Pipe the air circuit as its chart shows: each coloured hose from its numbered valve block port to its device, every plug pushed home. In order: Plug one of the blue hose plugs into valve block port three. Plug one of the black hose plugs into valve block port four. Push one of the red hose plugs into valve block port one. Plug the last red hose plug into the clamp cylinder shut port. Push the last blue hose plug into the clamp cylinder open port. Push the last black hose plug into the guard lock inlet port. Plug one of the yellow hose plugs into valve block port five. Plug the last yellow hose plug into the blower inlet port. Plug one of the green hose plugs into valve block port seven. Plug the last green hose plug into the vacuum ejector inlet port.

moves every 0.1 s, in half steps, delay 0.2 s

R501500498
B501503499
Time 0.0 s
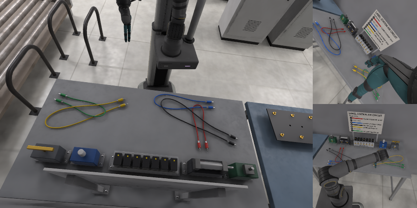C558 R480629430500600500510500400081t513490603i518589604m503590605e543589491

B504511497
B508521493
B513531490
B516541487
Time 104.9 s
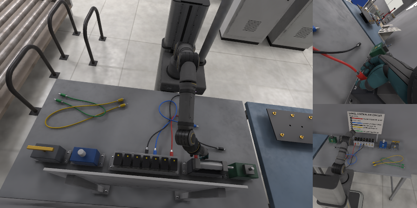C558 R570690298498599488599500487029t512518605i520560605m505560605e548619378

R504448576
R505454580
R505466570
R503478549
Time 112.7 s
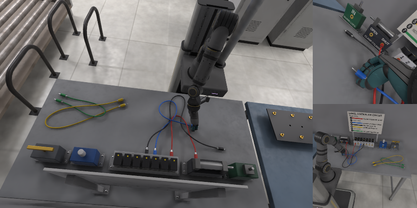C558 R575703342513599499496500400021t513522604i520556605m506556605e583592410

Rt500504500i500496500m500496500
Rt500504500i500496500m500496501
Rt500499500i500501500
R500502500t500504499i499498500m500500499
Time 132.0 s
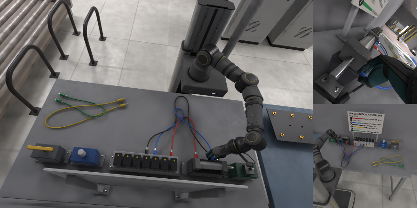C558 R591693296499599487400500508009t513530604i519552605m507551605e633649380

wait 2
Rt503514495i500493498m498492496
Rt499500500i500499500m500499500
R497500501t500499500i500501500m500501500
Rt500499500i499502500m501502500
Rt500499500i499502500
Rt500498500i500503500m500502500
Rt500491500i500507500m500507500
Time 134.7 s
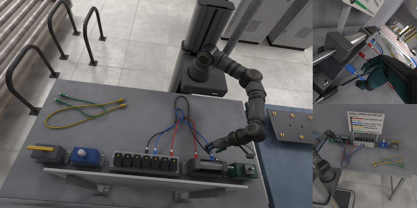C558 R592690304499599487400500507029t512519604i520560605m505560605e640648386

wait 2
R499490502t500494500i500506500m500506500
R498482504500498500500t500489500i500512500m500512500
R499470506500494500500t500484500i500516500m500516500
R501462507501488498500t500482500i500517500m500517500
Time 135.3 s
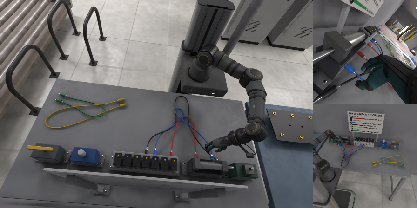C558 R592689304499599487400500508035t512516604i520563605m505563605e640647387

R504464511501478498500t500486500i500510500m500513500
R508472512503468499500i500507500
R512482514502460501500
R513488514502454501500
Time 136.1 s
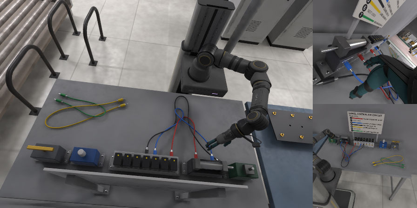C558 R595682308503599489403500476076t512495605i520584605m505584606e646639396

R513492514502450501500
R512494514502450501500
R512496512502452501500
R512498507501452503500
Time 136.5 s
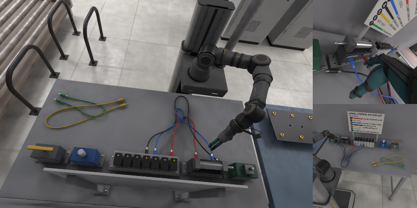C558 R597681310505599491413500451076t512495605i520584605m505584606e647633402

R513502501501452503500
R511504496501450503500
R510506491504450502500e471450501
R509508489504452502500
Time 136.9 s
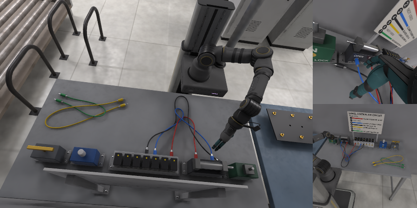C558 R599681311506600494429500430076t512495605i520584605m505584606e645624406

R509510489502452501500
R509510489501452503500
R509510489501450503500
R510512487501450503500
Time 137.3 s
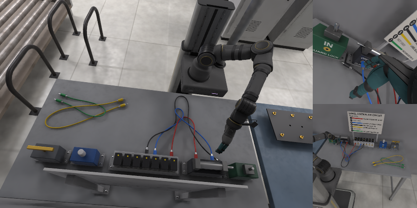C558 R601683310506600497450501413076t512495605i520584605m505584606e639617404

R511518485501452503500
R512522483499456502500
R509522484500464500500
R507518488498474499500
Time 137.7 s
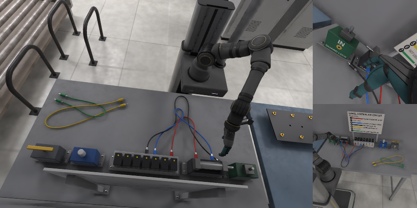C558 R603685308505600500474501403076t512495605i520584605m505584606e631610402

R504512491
R502508494500492500500
hold
hold
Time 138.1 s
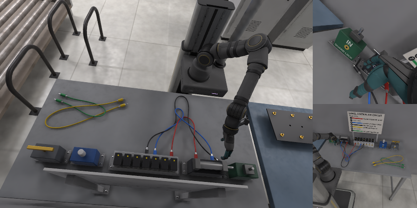C558 R604688306505600499488500401076t512495605i520584605m505584606e627608399

hold
hold
R500504496
R504510491
R509520484499500502500
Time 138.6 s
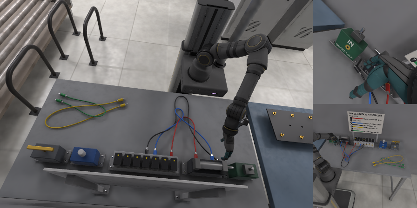C558 R604689306505600500489501401076t512495605i520584605m505584606e627609399

R514528478e513528480
R513536475e513532475
R508538477
R503538482
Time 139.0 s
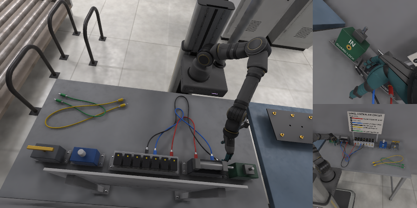C558 R606692303504600500489500401076t512495605i520584605m505584606e628612396

R501534487
R499530493500500500500
R499526497
R498520499
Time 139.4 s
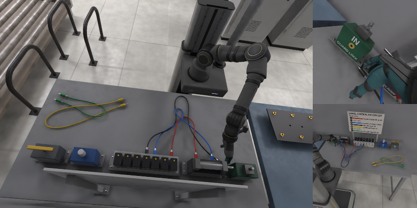C558 R607698300504600500489500401076t512495605i520584605m505584606e629615392

R498514499
hold
hold
hold
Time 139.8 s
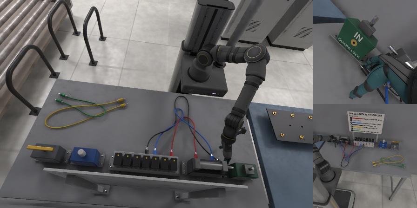C558 R607701300504600500489500401076t512495605i520584605m505584606e628616391

hold
R499500502t500505500i500494500m500495500
Rt500511500i500489500m500489500
R500500504t500511500i500488500m500489500
R499500506t500510500i500488500m500488500
R501500507501502498500t500510500i500488500m500488500
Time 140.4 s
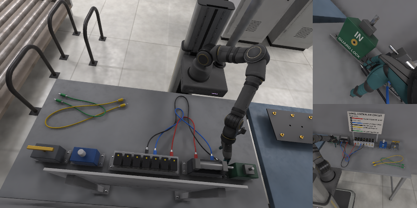C558 R607701300504600500489500401061t512502605i520576605m505576606e628616391

R501500507499504497500t500510500i500488500m500488500
R501500509t500510500i500492500m500489500
R501500509499504497500t500509500i500494500m500494500
R501500509t500502499m500497499
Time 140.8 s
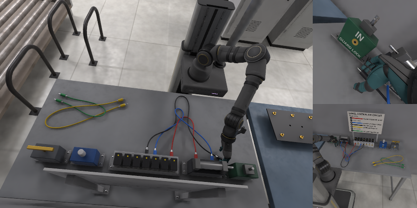C558 R607701301504600500488500401035t512514605i520561606m505562606e628615392

R499500508501504498500t501511497i499492498m500492497
R499500508t502520494i499488497m500489496
R499500508501504498500t502520494m500490497
R501500507499502497500t499494502i501505501m500505502
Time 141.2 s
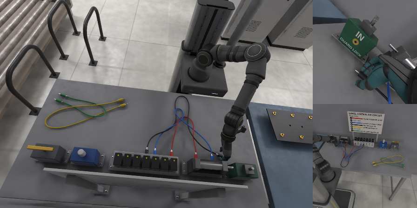C558 R608701303505600499486500401017t513524603i519554605m505554604e628615393

R503502508499502497500t499488504i501509502m500507503
R503502508499502497500t499486504i501509502m500508503
R501500509501504498500t500494501i500504501m500503501
R499500508t500500499i500499500m500500499
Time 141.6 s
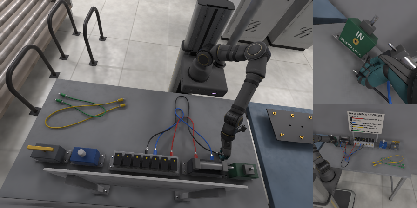C558 R608701304507600499485500401020t513524604i520556605m506556605e628614394

R499500506501502498500t500502499
R499500506499502497500
Rm500499500
hold
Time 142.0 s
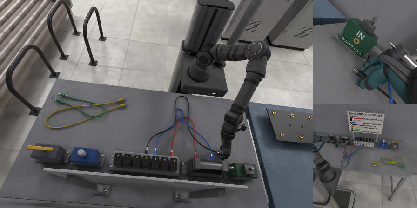C558 R608702305507600499483500401023t513521604i520557606m506557605e628613394

hold
hold
R496500498501498498500
R494500499500496496500
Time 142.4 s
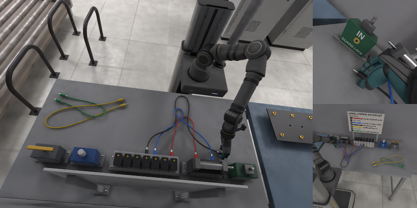C558 R608702306508600499483500401023t513522604i520557605m506557605e628613395

R490502498499494493500
R487504499498490490500
R488504497498490490500
R488504497499492493500
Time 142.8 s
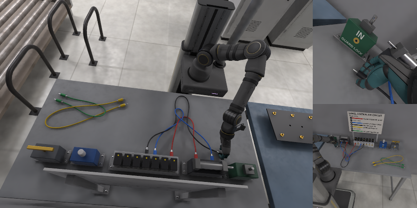C558 R608702306510599499485500401022t513522604i520557605m506557605e625612393

hold
R496500498499498497500
hold
hold
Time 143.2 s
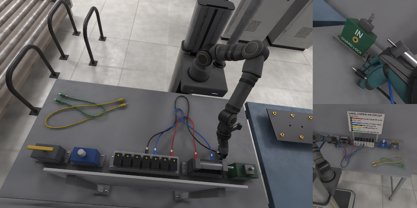C558 R606703305514599498489500401022t513522604i520557605m506557605e623611392

hold
hold
R499500497t500504500i500494500m500495500
R498500495
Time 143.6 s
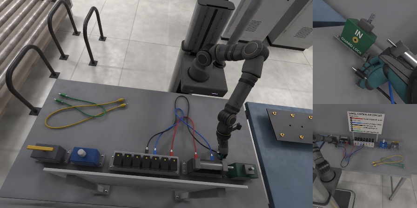C558 R607702305514599498489500401022t513522604i520557605m506557605e623611392

Rt500504500i500494500m500495500
Rt500504500i500494500m500495500
Rt500499500i499499500m500495500
Rm500495500
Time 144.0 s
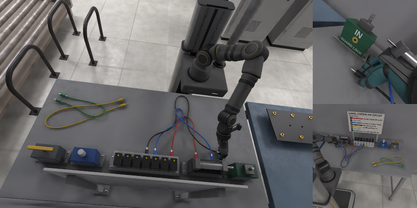C558 R606703305514599498489500401013t513525605i521551606m506551605e623612391

Rt500506499i499495499m500498499
Rt501515496i499491497m499497497
Rt502522493i498488496m499494496
Rt502522492m499492496
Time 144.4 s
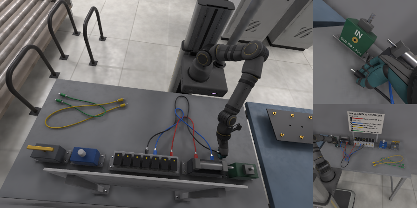C558 R606703305514599498489500401011t513525605i520549606m505549605e623612391

hold
R500498500i498488495m500491496
R501494503t503520493
R504488506
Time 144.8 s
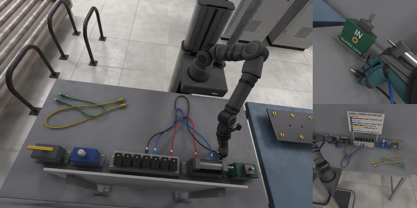C558 R606703305514599498489500401010t512526604i520549606m505549605e623612391

R512480512501504498500e511490520
R519474517501510498500
R527476523502522496500
R532480527502532494500
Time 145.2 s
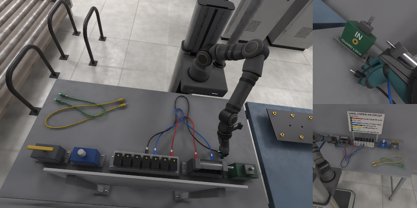C558 R608700306515599498487500401010t512526604i521548606m506549605e624610394

R535486530503540493500
R535490530501544492500t504521492
R537490531501546492500
R537490531501548492500
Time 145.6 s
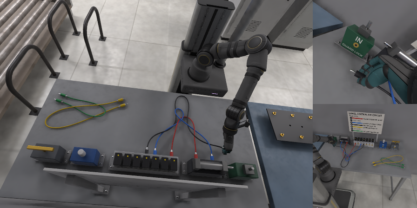C558 R614698310518598496469502405010t511526604i521548605m506549605e630609401

R538490529499548491500
R538490529499550493500
R533488525499550493500t506520493
R531488520501550494500
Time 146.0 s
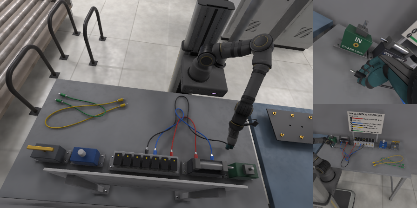C558 R620696315521597492446504416010t511526604i521548605m506549605e642616410

R525486508501550494500
R522486501502550494500
R517484496502552494500e531570504
R516484494502552494500e524566495
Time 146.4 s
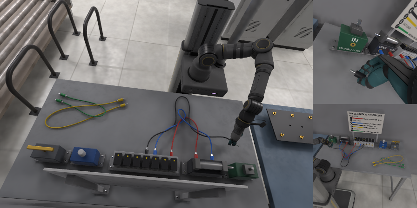C558 R624694317521597487426507433010t512526604i521548605m506549605e650627416

R514484493502552494500
R514486493503552493500t506521492
R514486493503550493500
R513486490503550493500
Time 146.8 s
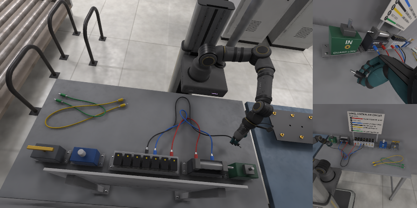C558 R627692316520596482411510456010t512526604i521548605m506549605e653636415

R509488484502550494500
R503494477502550494500
R496500468502550496500
R489506460501546498500t508521492
